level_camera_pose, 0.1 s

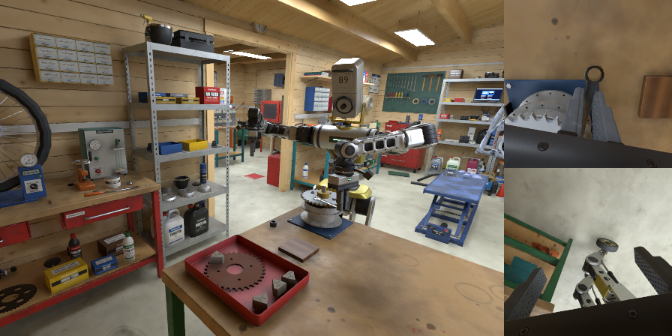R 12 288 1430, 0 100 0, 6 0 100, 110. L 333 368 877, 4 100 -5, -84 1 -54, 12. Base. Camera 500, 1 26 97, 100 -3 0
R503572607500600500506500600110 L583592469504600495416501446012 B500500500

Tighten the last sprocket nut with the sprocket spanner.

L583592469503600494416499446000
